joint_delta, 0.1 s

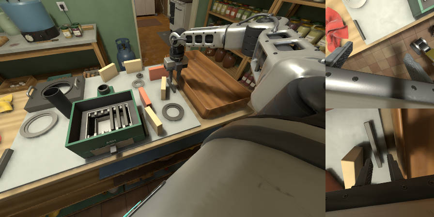R joints 90 62 -104 74 -86 76 -148, 487 -437 79, 1 0 -100, -34 -94 0, 32. L joints -18 139 28 119 121 -60 166, 407 238 289, 26 0 -97, -84 -50 -23, 110. Torso joints 404. Base. Head -38 50. Camera 100 -48 472, 50 -40 -76, -62 -78 0

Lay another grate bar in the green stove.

R501494500493500503497500
